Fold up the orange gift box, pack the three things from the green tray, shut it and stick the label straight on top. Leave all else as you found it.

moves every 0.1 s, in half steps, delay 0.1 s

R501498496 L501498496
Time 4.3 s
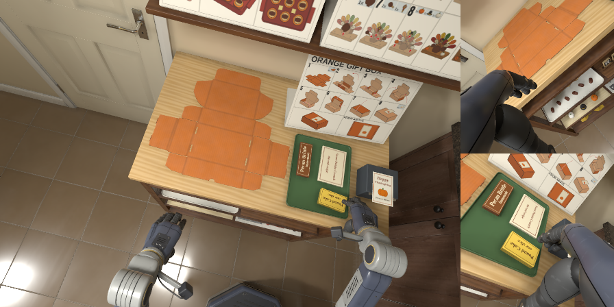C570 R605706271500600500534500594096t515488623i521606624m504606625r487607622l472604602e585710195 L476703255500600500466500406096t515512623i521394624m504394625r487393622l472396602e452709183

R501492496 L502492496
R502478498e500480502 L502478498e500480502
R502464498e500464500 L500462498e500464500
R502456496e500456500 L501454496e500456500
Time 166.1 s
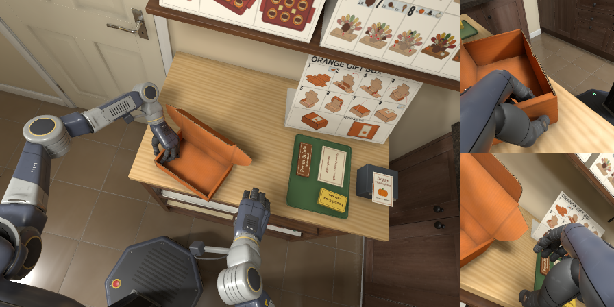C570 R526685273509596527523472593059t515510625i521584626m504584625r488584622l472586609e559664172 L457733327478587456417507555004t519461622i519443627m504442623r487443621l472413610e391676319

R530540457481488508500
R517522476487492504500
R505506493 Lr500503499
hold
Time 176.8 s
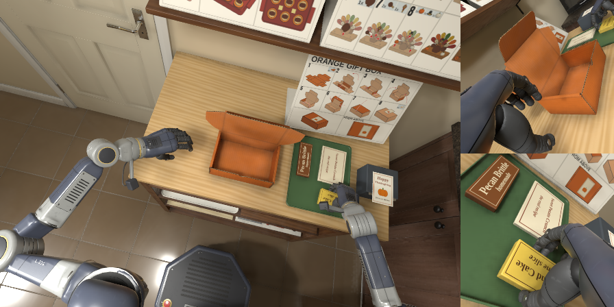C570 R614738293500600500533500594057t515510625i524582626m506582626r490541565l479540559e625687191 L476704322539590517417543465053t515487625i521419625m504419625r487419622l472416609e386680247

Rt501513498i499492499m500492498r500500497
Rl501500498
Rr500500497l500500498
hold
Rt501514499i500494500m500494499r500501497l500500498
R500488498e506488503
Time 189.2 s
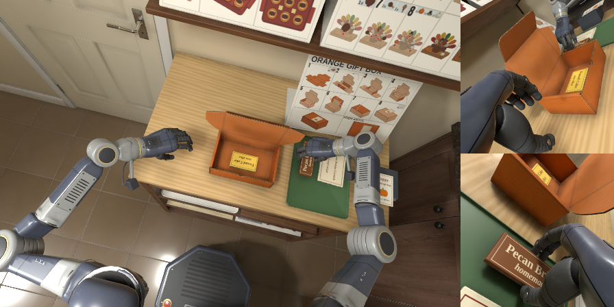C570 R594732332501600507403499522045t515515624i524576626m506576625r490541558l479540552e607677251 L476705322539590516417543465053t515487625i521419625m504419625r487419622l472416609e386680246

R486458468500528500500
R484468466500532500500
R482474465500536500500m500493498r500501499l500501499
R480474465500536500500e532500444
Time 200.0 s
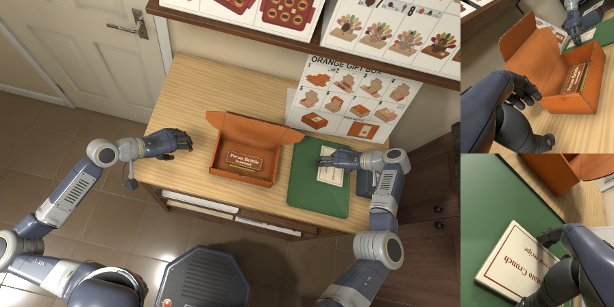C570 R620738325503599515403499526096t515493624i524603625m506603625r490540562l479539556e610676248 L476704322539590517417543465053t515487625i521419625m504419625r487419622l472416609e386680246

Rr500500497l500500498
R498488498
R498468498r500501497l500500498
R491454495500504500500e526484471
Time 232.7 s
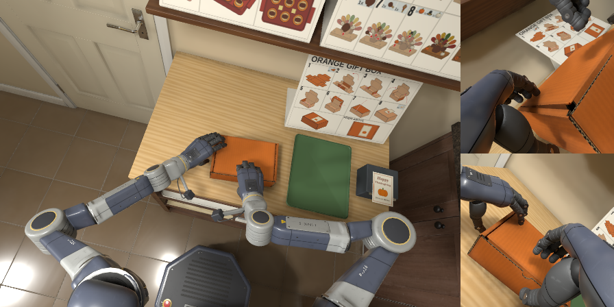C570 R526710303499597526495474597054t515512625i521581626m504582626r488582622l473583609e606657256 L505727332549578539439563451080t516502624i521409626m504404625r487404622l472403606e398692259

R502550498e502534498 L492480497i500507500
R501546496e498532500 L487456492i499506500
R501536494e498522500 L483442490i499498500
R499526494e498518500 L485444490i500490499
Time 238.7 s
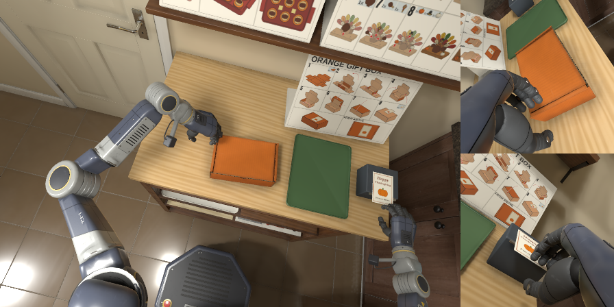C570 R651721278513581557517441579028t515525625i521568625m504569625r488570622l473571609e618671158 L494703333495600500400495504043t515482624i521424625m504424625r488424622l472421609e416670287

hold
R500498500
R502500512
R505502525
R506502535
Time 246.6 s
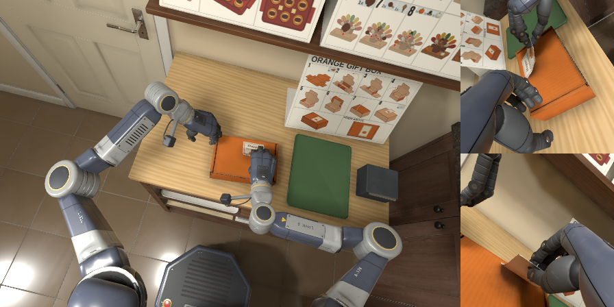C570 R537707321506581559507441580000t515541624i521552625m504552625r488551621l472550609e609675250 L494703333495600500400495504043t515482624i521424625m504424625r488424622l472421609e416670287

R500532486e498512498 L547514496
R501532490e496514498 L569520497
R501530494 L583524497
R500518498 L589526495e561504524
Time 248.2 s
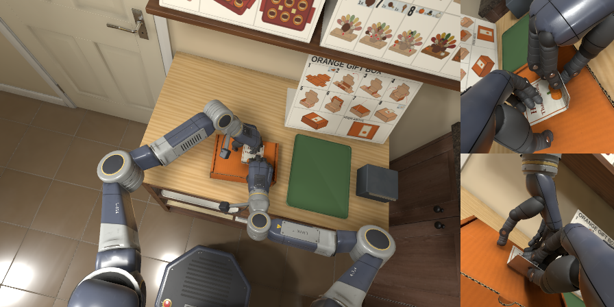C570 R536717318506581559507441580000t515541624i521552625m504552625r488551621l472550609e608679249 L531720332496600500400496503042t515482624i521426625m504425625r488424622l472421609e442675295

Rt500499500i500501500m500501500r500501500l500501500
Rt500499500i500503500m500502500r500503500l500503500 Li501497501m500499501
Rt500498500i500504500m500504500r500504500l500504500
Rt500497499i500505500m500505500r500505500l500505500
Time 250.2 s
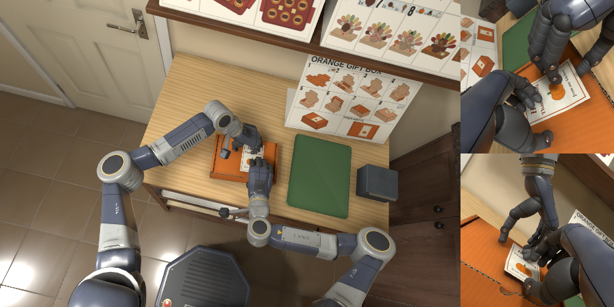C570 R536716313505581559507441580025t515527624i521566625m504566625r488567621l472569609e609681248 L531720332496600500400496503043t515482624i521423625m504425625r488424622l472421609e442676295

R517488476488500500500e522478487
R537480477482500502500e538466471
R559472477477498503500e555448447 Li500502500
R577468482475496503500e566432424 L496504498m500496502
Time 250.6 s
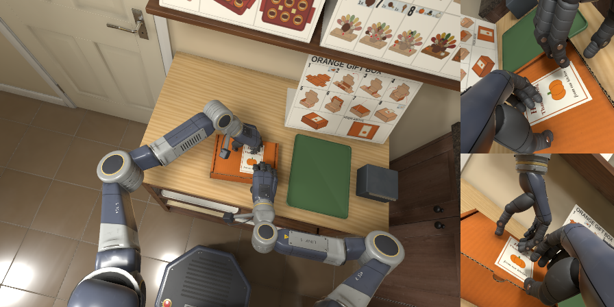C570 R540714308505585552507448585024t515527624i521566625m504566625r488567621l472569609e613677244 L531720332496600500400496503043t515482624i521423625m504425625r488424622l472421609e442676295

R586468487480492501500e565426404 L495490489
R590468492484488500500e554424392 L495478479
R592468494488488500500e540416390 L494484469m500499500e496492503
R588470493490488501500e523408400 L492502465m500502499e482502496
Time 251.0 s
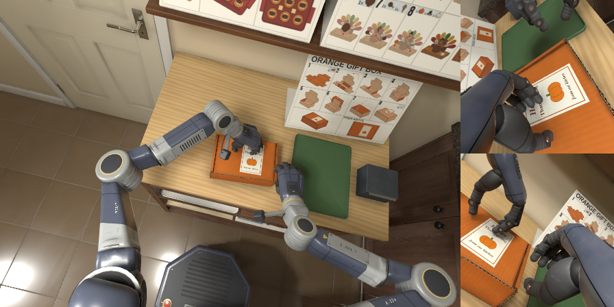C570 R559707305502592538502462592024t515527624i521566625m504566625r488567621l472569609e627661224 L530718331495600500400495503044t515482624i521425625m504421627r488424622l472421609e441674295

R575474494490490501500 L495516475m500503498
R559480496492492501500 L495520489
R532488500 L496498487i500499500m500501500
L493476475i500499500
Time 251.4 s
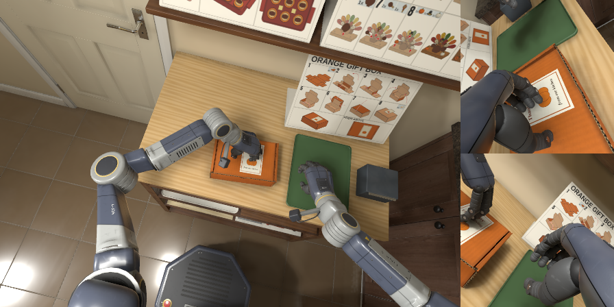C570 R576702303499595531495469595024t515527624i521566625m504566625r488567621l472569609e630642206 L530720325495600500400495503042t515482624i521425625m504424625r488424622l472421609e438676294

R498500498 L493480461
L494500455
L496518469
L495520489
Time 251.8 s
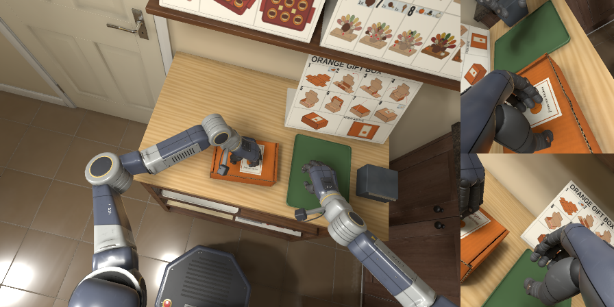C570 R577702304498595531495469595024t515527624i521566625m504566625r488567621l472569609e630641205 L529718318495600500400495503043t515482624i521424625m504424626r488424622l472421609e434676293

L496490498e498492502
L488456498e491474505
L458446497e468476496
L426450494e442486482
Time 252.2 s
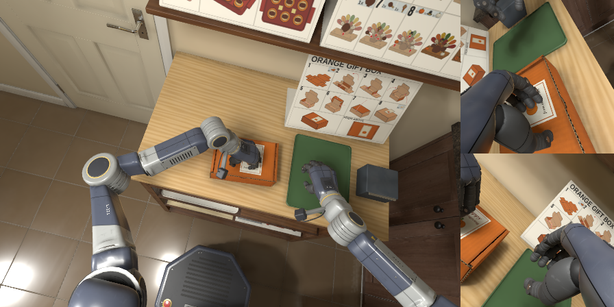C570 R577702304498595531495469595024t515527624i521566625m504566625r488567621l472569609e630641205 L527716317495600500400495503043t515482624i521424625m504424626r488424622l472421609e433675293

L408458494e435490475
L404466496e431494469
L406470496e436496465
L408470496e438496462
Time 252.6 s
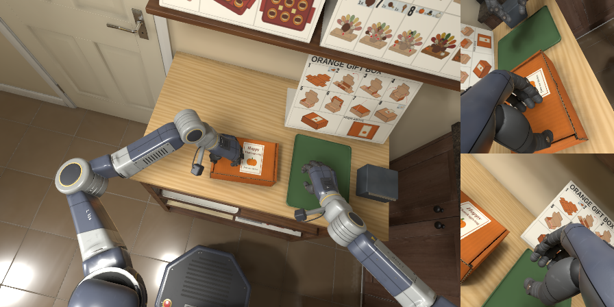C570 R577702303498595531495469595024t515527624i521566625m504566625r488567621l472569609e630641205 L509706316495600500400495503043t515482624i521424625m504424626r488424622l472421609e418672288

L420474496e450498465
L438480496e463496473
L466488498
hold
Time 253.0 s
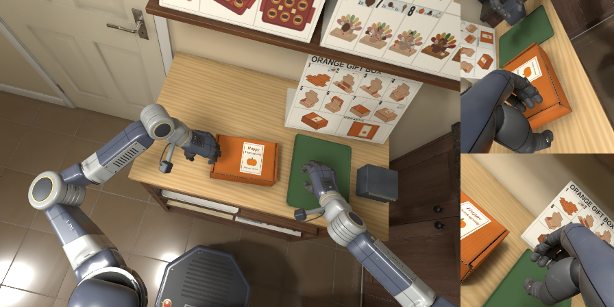C570 R577702303498595531495469595024t515527624i521566625m504566625r488567621l472569609e630641205 L492701316495600500400495503043t515482624i521424625m504424626r488424622l472421609e406672280

hold
L500500498
Rt500495500i500505500m500506500r500506500l501505500 L494498497t500505500i500496500m500496500r500496500l500496500
Rt500487500i500514500m500514500r500512501l501510500 L479490493t500513500i500487500m500487500r500487500l500488499
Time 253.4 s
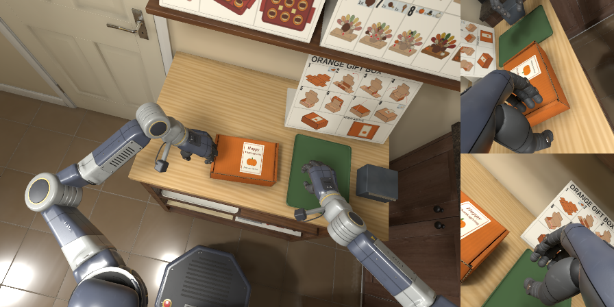C570 R577702304498595531495469595024t515527624i521566625m504566625r488567621l472569609e630641205 L491700316495600500400495503043t515482624i521424625m504424626r488424622l472421609e406671279

R501496494t500480500i500521500m500518500r500518501l500520500 L461482489t500521500i500481500m500481500r500483500l500482496
R512482473t500475500i500524500m500522500r500524500l500523497e500496466 L444476485t500522500i500476499m500477500r500476500l500481493
R524466453t501478500i500523499m500523500r500522500l500521493e499496429 L432472481t500517499m500482500l500487494
R532460442t501484500i500516499m500520500r500516499l500511495e493496412 L438474482t500509498m500490499r500490499
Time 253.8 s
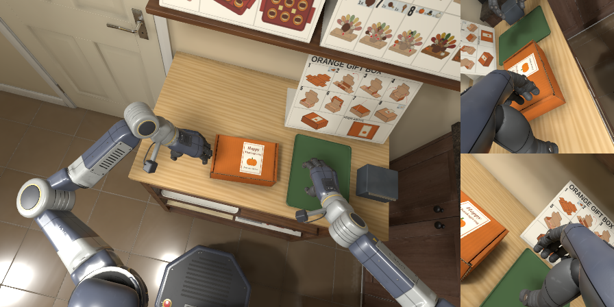C570 R578700302499595531495469595067t514506624i521589626m504586626r488587622l472591609e630640201 L483697314495600500400495503085t515503625i521402626m504403626r488403623l472402605e401671275

R529462445t500490498r500509499l500507496e488498420 L453480486
R518478468t500495499i500503499m500505499r500507500e492500453 L477488493
R505494491r500504500l499504498e498500488 Lt500501500
R500500502t500499500e499500506 L500502502
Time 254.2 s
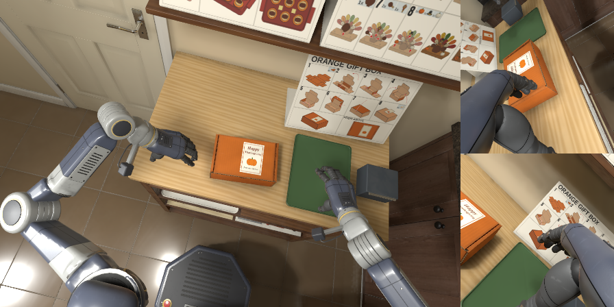C570 R584693291499595531495469595096t515489623i521605624m504606626r488605622l473601604e628640184 L472693311495600500400495503096t515512623i521395625m504394625r488394622l472396602e396670269

Ri500503499e501500504
hold
hold
hold
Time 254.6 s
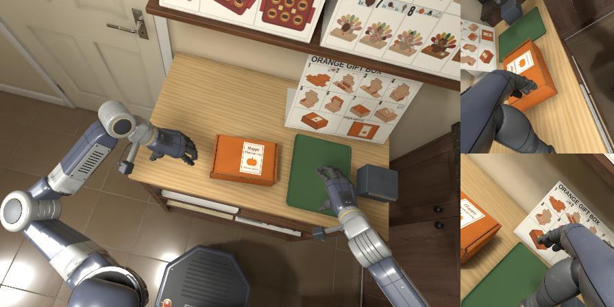C570 R584693292498595531495469595096t515488623i521604625m504607625r488607622l472605602e628640184 L472693312495600500400495503096t515512623i521395625m504393625r488393622l472396602e396670269

R501500496 L500498498
R501500496
hold
R498498498
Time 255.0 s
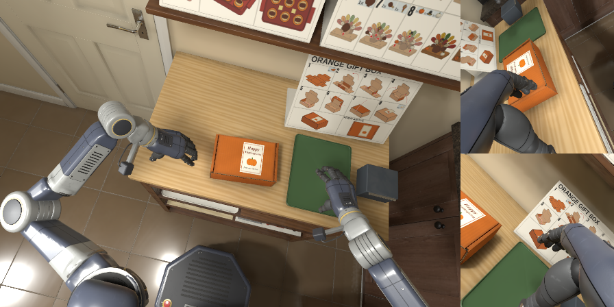C570 R584693291498595531495469595096t515488623i521605625m504607625r488607622l472605602e628640184 L472693311495600500400495503096t515512623i521395625m504393625r488393622l472396602e396670269

hold
hold
hold
hold
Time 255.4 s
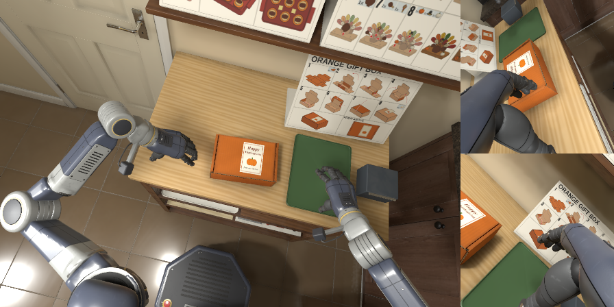C570 R584693291498595531495469595096t515488623i521605625m504607625r488607622l472605602e628640184 L472693311495600500400495503096t515512623i521395625m504393625r488393622l472396602e396670269

hold
hold
hold
hold
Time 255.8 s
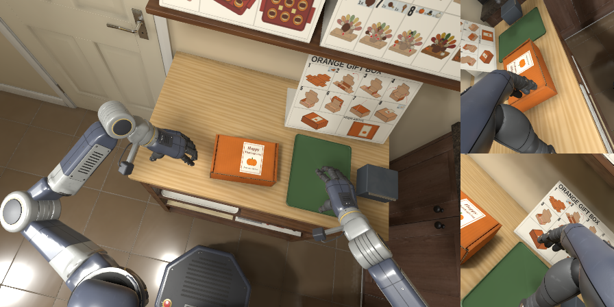C570 R584693291498595531495469595096t515488623i521605625m504607625r488607622l472605602e628640184 L472693311495600500400495503096t515512623i521395625m504393625r488393622l472396602e396670269

done
